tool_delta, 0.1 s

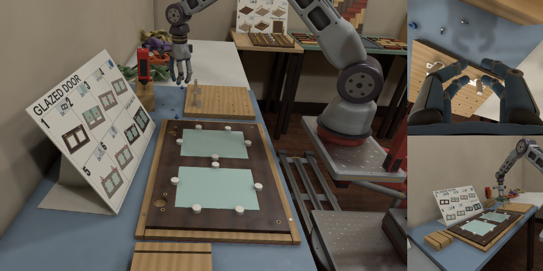R -70 447 1149, 3 100 1, -49 1 87, 23, tips 18 -20 146, 18 19 146, -18 19 147, -18 -19 146. Base. Camera 1356, 3 53 85, 100 -5 0

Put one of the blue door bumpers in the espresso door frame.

R481553512499506514501t500500500i500500500m500500500r500500500 B500500500
